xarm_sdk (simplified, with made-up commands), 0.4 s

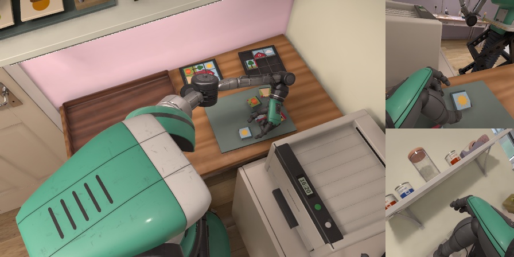R 518 -148 379, 60 78 -15, 79 -56 26, 96, tips 15 -12 123, 21 106 124, 4 106 125, -13 107 122, -28 104 102. L 339 401 44, -69 -15 -71, -22 98 0, 41, tips 15 -9 125, 15 -85 126, 6 -43 74, -10 -40 66, -22 -40 59. Base. Camera 152 -181 1096, -4 50 -87, 100 -4 -7
right.set_servo_cartesian([517.8, -148.4, 378.5, 119.5, -72.8, 114.1])
right.set_gripper_position(850)
right.move_thumb(15.0, -12.0, 123.1)
right.move_index(21.1, 105.6, 124.2)
right.move_middle(4.0, 106.3, 125.3)
right.move_ring(-12.5, 106.7, 121.6)
right.move_little(-28.1, 104.4, 102.2)
left.set_servo_cartesian([338.8, 401.4, 44.0, 179.7, -44.7, -167.3])
left.set_gripper_position(360)
left.move_thumb(14.9, -8.6, 124.6)
left.move_index(15.1, -85.2, 125.6)
left.move_middle(6.3, -43.1, 73.8)
left.move_ring(-9.7, -40.4, 65.8)
left.move_little(-21.8, -39.6, 58.9)
base.move(0.0, 0.0, 0.0)

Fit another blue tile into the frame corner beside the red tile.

right.set_servo_cartesian([517.5, -148.3, 378.5, 119.5, -72.8, 114.1])
right.move_thumb(14.9, -12.0, 123.1)
left.set_servo_cartesian([327.2, 400.5, 29.6, 179.7, -44.7, -167.8])
left.set_gripper_position(363)
left.move_thumb(14.8, -8.7, 124.6)
left.move_index(15.2, -86.0, 125.5)
left.move_middle(6.3, -44.0, 73.1)
left.move_little(-21.7, -39.6, 59.0)
base.move(0.0, -0.1, 0.0)
